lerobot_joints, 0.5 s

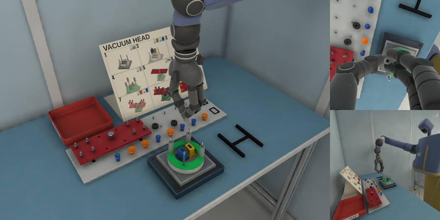R joints 117 29 -117 109 -72 20 -32, 715 -124 179, -4 -2 -100, -94 -33 4, 0, tips 0 -12 176, 15 12 178, -15 9 177. Torso joints 660. Base. Camera 101 261 755, 70 -35 -63, -45 -89 0
{"j1.pos": 117.2, "j2.pos": 29.0, "j3.pos": -117.0, "j4.pos": 109.3, "j5.pos": -71.9, "j6.pos": 19.6, "j7.pos": -32.1, "grip.pos": 0, "thumb_x.pos": 0.0, "thumb_y.pos": -12.4, "thumb_z.pos": 176.4, "index_x.pos": 15.2, "index_y.pos": 11.5, "index_z.pos": 178.1, "middle_x.pos": -15.2, "middle_y.pos": 9.0, "middle_z.pos": 177.3, "t1.pos": 660.4, "forward.pos": 0.0, "left.pos": 0.0, "turn_left.pos": 0.0}

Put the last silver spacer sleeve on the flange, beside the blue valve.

{"j1.pos": 120.0, "j2.pos": 25.5, "j3.pos": -114.7, "j4.pos": 121.1, "j5.pos": -68.3, "j6.pos": 20.1, "j7.pos": -18.6, "grip.pos": 0, "thumb_x.pos": 0.0, "thumb_y.pos": -7.3, "thumb_z.pos": 174.3, "index_x.pos": 15.2, "index_y.pos": 5.6, "index_z.pos": 176.1, "middle_x.pos": -15.2, "middle_y.pos": 6.6, "middle_z.pos": 176.4, "t1.pos": 660.3, "forward.pos": 0.0, "left.pos": -0.1, "turn_left.pos": 0.0}
